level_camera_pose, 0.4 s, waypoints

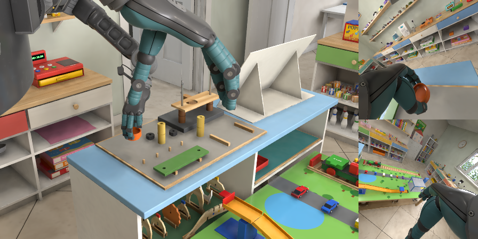R 2 197 469, 0 100 0, 100 0 7, 96, tips 15 -12 123, 21 106 124, 4 106 125, -13 107 122. L -143 591 1113, -1 100 1, 20 -1 98, 47, tips 15 -15 124, 24 -77 125, 7 -77 125, -10 -41 61. Base. Camera 682, 0 44 90, 100 -1 0
R501549367500600500600500507096t500500500i500500500m500500500r500500500 L464648528499600501520499598047t500500500i500500500m500500500r500500500 B500500500

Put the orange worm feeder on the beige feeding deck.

L478633544499600500492500600032t501482497i499509498m500509498r500499496
